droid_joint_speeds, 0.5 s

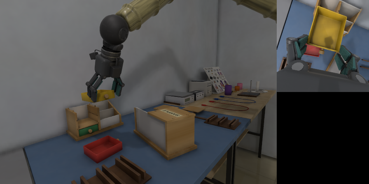R joints 127 0 40 87 -71 -55 98, 857 61 214, 38 -22 -90, -45 -89 3, 92. Torso joints 620. Base. Camera 542 537 306, 35 -92 -16, -94 -34 -5

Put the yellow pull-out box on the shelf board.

[-0.16, -0.20, -0.12, -0.10, -0.10, 0.07, 0.40, 0.26, 0.003, 0.000, 0.000, 0.000]
